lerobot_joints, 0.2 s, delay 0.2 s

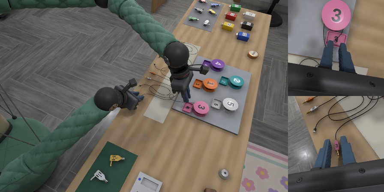R joints 43 -3 -53 89 -136 63 -10, 748 374 16, 24 75 -62, 95 -31 0, 20. L joints 75 53 -76 87 68 -72 -145, 944 417 71, 38 0 -93, 0 -100 0, 13. Torso joints 561. Camera 990 -132 739, -24 56 -79, 90 43 3
{"right_j1.pos": 42.6, "right_j2.pos": -2.8, "right_j3.pos": -53.1, "right_j4.pos": 89.0, "right_j5.pos": -136.4, "right_j6.pos": 63.5, "right_j7.pos": -10.4, "right_grip.pos": 18, "left_j1.pos": 75.4, "left_j2.pos": 52.9, "left_j3.pos": -76.5, "left_j4.pos": 86.9, "left_j5.pos": 68.3, "left_j6.pos": -72.4, "left_j7.pos": -145.4, "left_grip.pos": 11, "t1.pos": 561.2}

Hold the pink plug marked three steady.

{"right_j1.pos": 44.0, "right_j2.pos": -2.3, "right_j3.pos": -52.3, "right_j4.pos": 91.5, "right_j5.pos": -135.7, "right_j6.pos": 66.1, "right_j7.pos": -8.7, "right_grip.pos": 18, "left_j1.pos": 78.1, "left_j2.pos": 56.5, "left_j3.pos": -75.8, "left_j4.pos": 93.3, "left_j5.pos": 70.2, "left_j6.pos": -76.3, "left_j7.pos": -143.3, "left_grip.pos": 11, "t1.pos": 561.6}
